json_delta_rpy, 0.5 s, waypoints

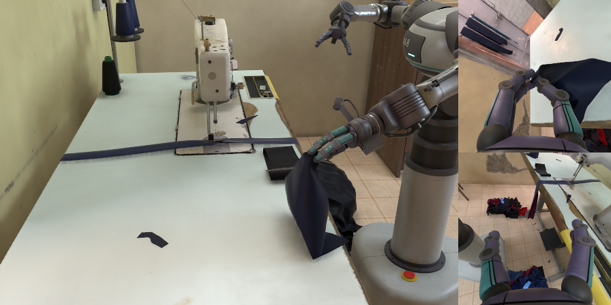R 269 -194 896, 34 83 -44, 93 -24 26, 83, tips 0 -50 96, 8 49 97, -8 49 97. L 492 553 905, 89 32 -31, -7 -59 -81, 0, tips 0 3 97, 8 -5 98, -8 -2 97. Camera 668 1215 1232, -5 -90 -43, -100 6 -1

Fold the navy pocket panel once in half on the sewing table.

{"left": {"position": {"x": 29.9, "y": -43.4, "z": -2.3}, "rotation": {"roll": 9.9, "pitch": 7.9, "yaw": -2.0}, "thumb": {"thumb_x": 0.0, "thumb_y": -6.7, "thumb_z": -3.1}, "index": {"index_x": 0.0, "index_y": 6.5, "index_z": -2.6}, "middle": {"middle_x": 0.0, "middle_y": 3.8, "middle_z": -1.9}}}
